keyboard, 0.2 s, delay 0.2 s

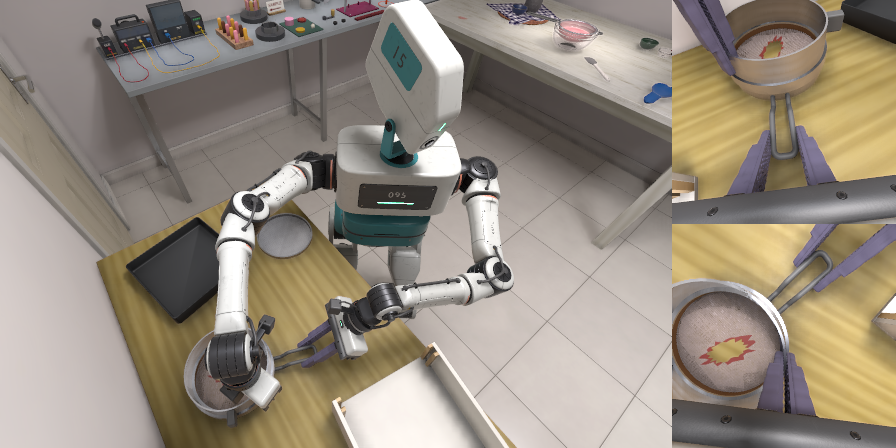R -150 791 165, 0 100 1, 83 0 -56, 4. L -56 834 261, -66 73 -19, -27 0 96, 36. Base. Camera 1708, 2 78 62, 100 -2 0

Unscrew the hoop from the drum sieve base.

R> d7 w14 q11 x4 L> x10
